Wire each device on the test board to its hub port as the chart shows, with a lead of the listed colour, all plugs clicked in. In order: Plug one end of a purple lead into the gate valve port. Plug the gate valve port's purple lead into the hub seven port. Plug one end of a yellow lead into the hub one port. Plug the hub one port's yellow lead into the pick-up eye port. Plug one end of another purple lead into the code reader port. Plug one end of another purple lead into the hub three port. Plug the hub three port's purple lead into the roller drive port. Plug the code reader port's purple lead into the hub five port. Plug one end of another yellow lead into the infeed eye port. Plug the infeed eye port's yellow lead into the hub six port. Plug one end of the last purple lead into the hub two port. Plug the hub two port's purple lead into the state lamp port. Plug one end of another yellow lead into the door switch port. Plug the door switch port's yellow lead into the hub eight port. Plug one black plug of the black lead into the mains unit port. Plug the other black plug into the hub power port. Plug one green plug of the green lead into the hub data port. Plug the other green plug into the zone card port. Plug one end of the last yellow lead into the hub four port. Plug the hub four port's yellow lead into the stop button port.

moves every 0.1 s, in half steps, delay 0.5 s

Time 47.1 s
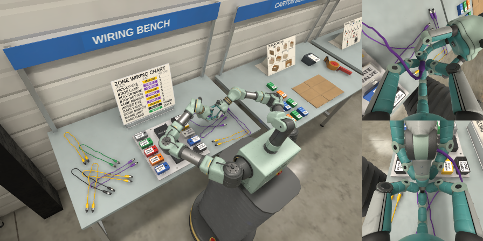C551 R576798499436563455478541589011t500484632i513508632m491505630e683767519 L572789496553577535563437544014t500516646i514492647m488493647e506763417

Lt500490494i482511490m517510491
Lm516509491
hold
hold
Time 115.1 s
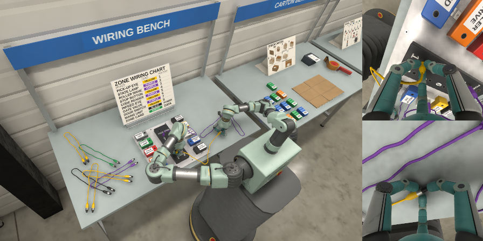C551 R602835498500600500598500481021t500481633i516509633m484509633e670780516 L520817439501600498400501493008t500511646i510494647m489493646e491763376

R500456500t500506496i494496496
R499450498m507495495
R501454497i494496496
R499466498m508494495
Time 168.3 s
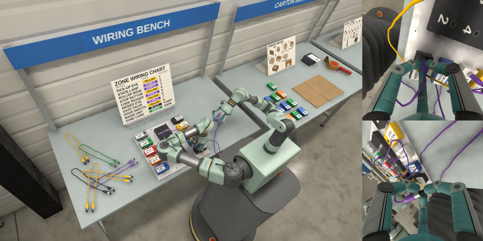C551 R585798492448577463581531451011t500485632i510505630m488509632e680782515 L555817452495600499401495516008t500515646i508495646m490494646e502766411

Lt500506500i510494501m491495501
Li507496501
Lt500501500i502498500
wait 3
Lm501500500
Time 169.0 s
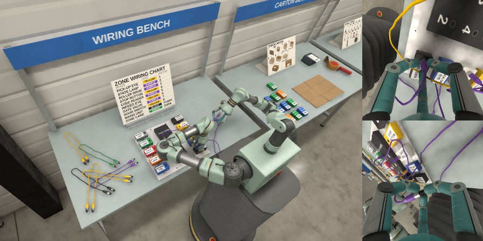C551 R585798492448577463581531451011t500485632i510505630m488509632e680782515 L555816452495600499401495516024t500521646i517490646m483490646e502766411

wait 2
L499496498
L499488498
L499476498
L501458497
L501444497
L501428497m500501500
L501414497
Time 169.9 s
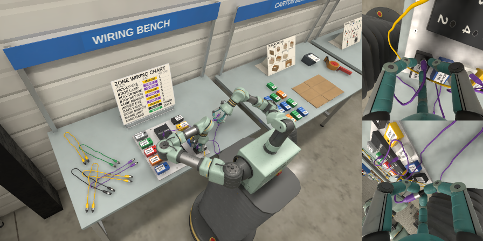C551 R585798492448577463581531451011t500485632i510505630m488509632e680782515 L555816452495600499401495516027t500521647i518489646m482489646e502766411

L503408503501508497500
L508406510506522493500
L513416521512546486500t500504500i503499500m497498500
L520430533520572481500e494482492
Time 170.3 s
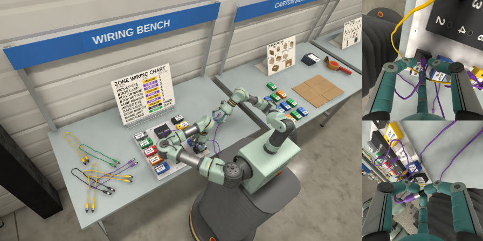C551 R585798492448577463581531451011t500485632i510505630m488509632e680782515 L555810452495600499401495516027t500521647i518489646m482489647e502761412

L525442544528594478500e492496486
Re495508498 L530452551536608477500
L530454552544612480500
L531456554550614484500
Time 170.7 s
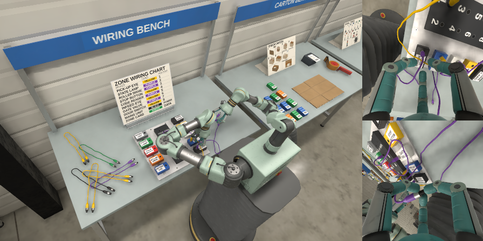C551 R585798492448577463581531451011t500485632i510505630m488509632e680782515 L556797453497600501402497521027t500521647i518489646m482490647e501752413

L531456554556612488500
L531456554562610492500
L531458554568608496500
L531458554571604499500
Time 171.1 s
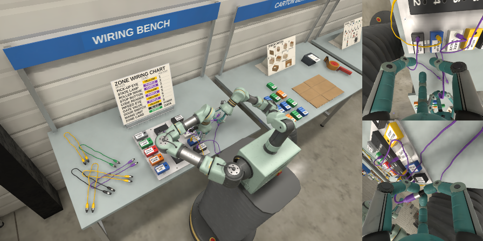C551 R585798492448577463581531451011t500485632i510505630m488509632e679783515 L560788460512598513423501564033t500525647i521488646m479488647e500752411

L531462554577600503500
L533466553581596508500
L536482550584590510500
L538498545587582512500
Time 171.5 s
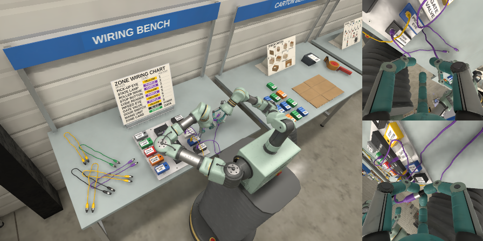C551 R585798492448577463581531451011t500485632i510505630m488509632e679783515 L565781469531591528471481594033t500525647i521488646m479488647e499754408

L534514536576568512500
L527518523560550510500
L518512512540530507500
L510506504
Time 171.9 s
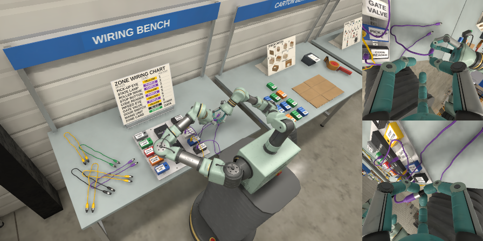C551 R585798492448577463581531451011t500485632i510505630m488509632e679783515 L569776477546580539515450585033t500525647i521488646m479488647e499758407

hold
hold
hold
hold
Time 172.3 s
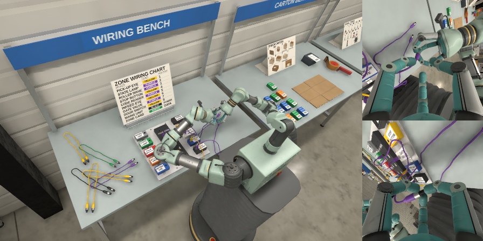C551 R585798492448577463581531451011t500485632i510505630m488509632e679783515 L575777484560564549548423542033t500525647i521488646m479488647e500769405

L502500499
L505506502
L515520509
L521532515
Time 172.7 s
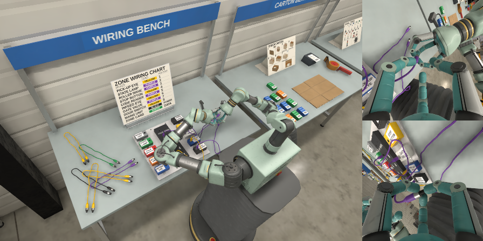C551 R585798492448577463581531451011t500485632i510505630m488509632e679783515 L576778485561561550550421535033t500525647i521488646m479488647e500770405

L525544518
L525548518501500497500
L521544515
L515540511
L511530506
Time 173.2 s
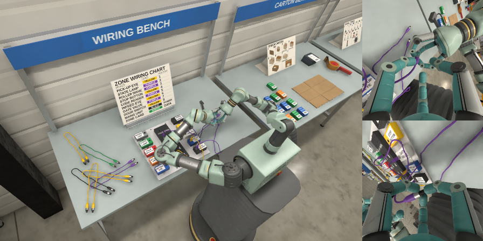C551 R585798492448577463581531451011t500485632i510505630m488509632e679783515 L578780486561561550550421535033t500525647i521488646m479488647e501772406

L507522501
L504512500
hold
hold
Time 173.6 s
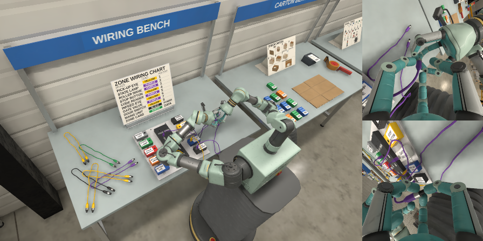C551 R585798492448577463581531451011t500485632i510505630m488509632e679783515 L581787489562560550549420535033t500525647i521488646m479488647e504777408

Lt500496500i497502500m504502500
Lt500495500i496502500
Lt500495500m504502500
Lt500495500i496502500m504503500
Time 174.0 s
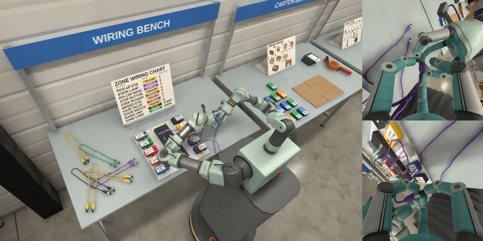C551 R585798492448577463581531451011t500485632i510505630m488509632e679783515 L582790490562560551549420535033t500525647i521488646m479488647e505779408

Lt500495500i496502500m504503500
Lt500495500i496502500m504503500
Lt500495500i496502500m505502500
Lt500495500i496502500m505502500
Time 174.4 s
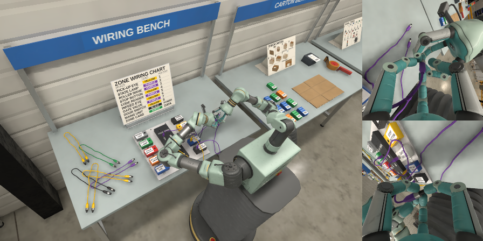C551 R585798492448577463581531451011t500485632i510505630m488509632e679783515 L582790490562560551549420535026t500521647i518490646m482490647e505779408

Lt500495500i496502500m503501500
Lt500499500i496503500m500500499
Lt500496498i496503498m506504497
Lt500490495i488507493m515509492
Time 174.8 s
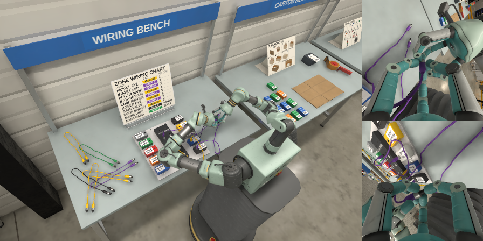C551 R585798492448577463581531451011t500485632i510505630m488508632e679783515 L582790490562560551549420535015t500515647i514492646m486492647e505779408

Lt500487493i485508490m518510490
Rt500507496i496498498
Li486508491
Lt500489494
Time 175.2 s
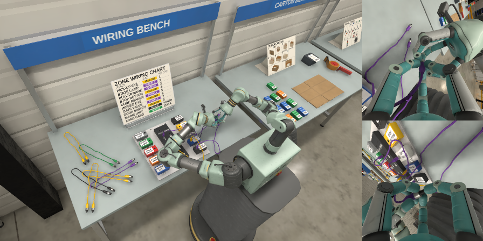C551 R585798492448577463581531451011t500485632i510505630m488508632e679783515 L582790490562560551549420535011t500513647i512493647m487493647e505779408

hold
hold
hold
hold
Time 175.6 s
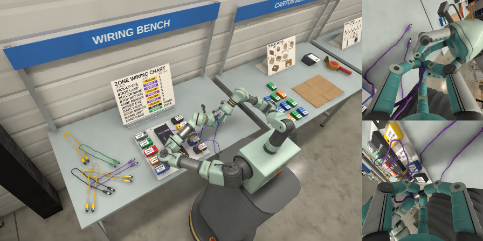C551 R585798492448577463581531451011t500485632i510506630m488508632e679783515 L582790490562560550549420535009t500511646i511494646m488493647e505779408

Rt500503498i499499499m504496497
Rt500501500i499500500m501500500
Rt500498500i501501500m499501500
Rt500497500i502501500m498501500
Rt500496500i504502500m497501500
Rt500494500i507504501m494503500
Ri507504502m495502500
hold
Ri503502502
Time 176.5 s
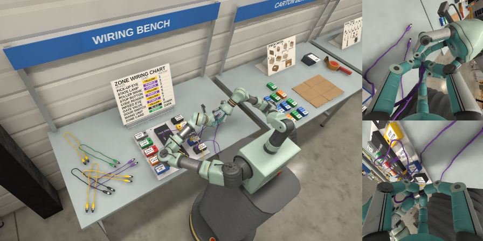C551 R585798492448577463581531451013t500484633i510506630m487509632e679783515 L582790490562560550549420535009t500511646i511494646m488493647e505779408

Rm499500500
hold
hold
hold
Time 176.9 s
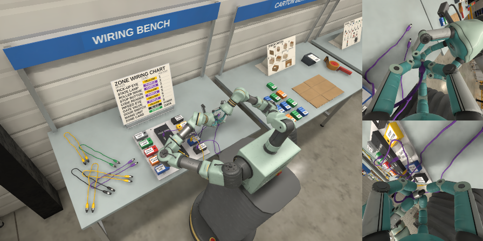C551 R585798492448577463581531451027t500477633i517510631m482512632e679783515 L582790490562560551549420535009t500511646i511494646m489493647e505779408

hold
R504496500
R510494504
R523492519502500499500 L495494493498500501500
R538490539507498495500i501500500 L488486488
R550494568516494487500 L484480483487492499500
R558502599527488476500 L482476482471480497500
R562512624536482466500 L486478486451462497500
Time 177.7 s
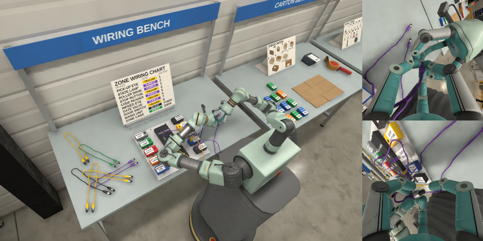C551 R586798493448577463581531451029t500477633i519511633m480512632e680783515 L582790490562560551549420535009t500511646i511494646m489493647e505779408

R564522638541478459500 L492484490431444496500
R562538639545474453500 L498488496420428496500i485507491m515510490
R555562629545474451500 L502492499417418498500t500488493i484507490m516511489
R548582610543474452500 L504492500418412501500t500486493i482509489m519512488
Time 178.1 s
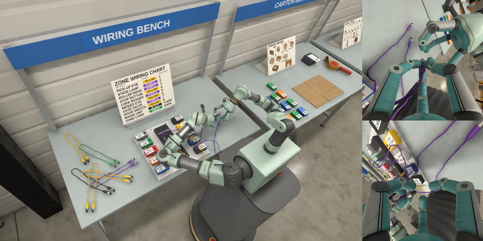C551 R592797501453581466584530455030t500477633i520511633m480512632e684777516 L580788488561563549547422541009t500511646i511494646m489493647e503776407

R539594588538476456500 L504492500422406506500t500485491i481510487m521512486
R528584562530480464500 L504492498427402511500t500484491i480511486m522513485e553426582
R518560538522486474500 L504494498433398515500e562428581
R510534518514492486500 L504494498439396521500
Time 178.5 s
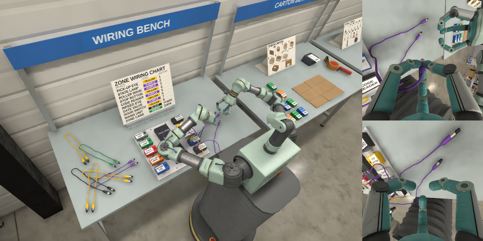C551 R602803523476595482594519472030t500477633i520511633m480512632e683763520 L578787487548578540526444579009t500511646i511494646m488494647e505766416

L506496500445394525500t500486492i482509488m519512487
L506496498453398528500t500488493i484508490m517510489
L504496500461410527500t500486492i482509488m520512487
L502496499472432522500t500484491i480510486m522513485
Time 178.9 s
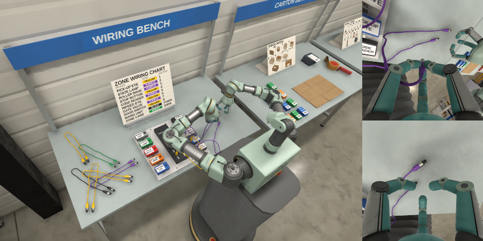C551 R607816535496600496599503484030t500477633i520511633m480512632e679761521 L578787487531591526488477596008t500511646i511494646m489494646e510757425

L499496498485458515500
L500496496493478509500t499487493i483509489m519511488
Lt499489495i486507492m516509491
hold
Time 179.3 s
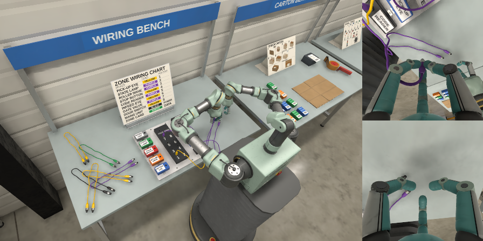C551 R608819537500600500599500486030t500477633i520511633m480512632e677761521 L579787487507600507435500576008t500511646i511494646m488494647e522745438

hold
L499498498
hold
hold
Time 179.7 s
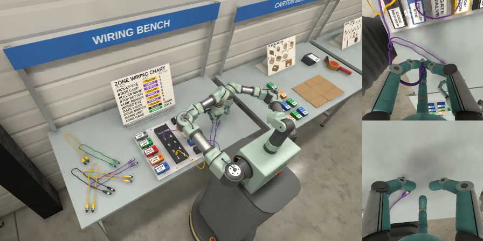C551 R608819537500600500599500486030t500477633i520511633m480512632e677761521 L578787487500600500422500562008t500511646i510494646m488494647e526742441

hold
hold
L498498494
hold
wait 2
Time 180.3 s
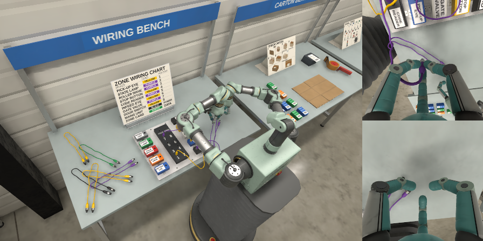C551 R608819537500600500599500486030t500477633i520511633m480512632e677761521 L578787487499600500421499562009t500511646i511494646m488494647e527741442

hold
R494496490500494500500t500492500i507505500m492504500
R485498480500484500500t500489505i514509509m485508510
R466496454500464500500t500482513i515509513m485509513
R448498433500446500500t500485513i512507511m489507511
R446496427500444500500i507504506m493504506
R455498439500452500500
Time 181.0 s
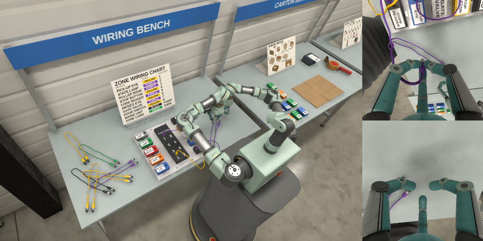C551 R608819537500600500599500486033t500475633i521512633m479512632e677761521 L578787487499600500421499562009t500511646i511494646m488494647e526741441

R472496459t500499500
hold
R496496491500494500500
R498498496
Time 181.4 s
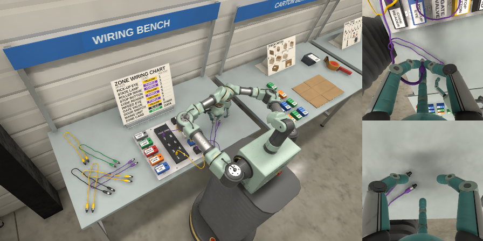C551 R603819530500600500600500505069t500457646i537521645m464521645e674761521 L578787487499600500421499562009t500511646i511494646m488494647e526741441

hold
hold
hold
hold
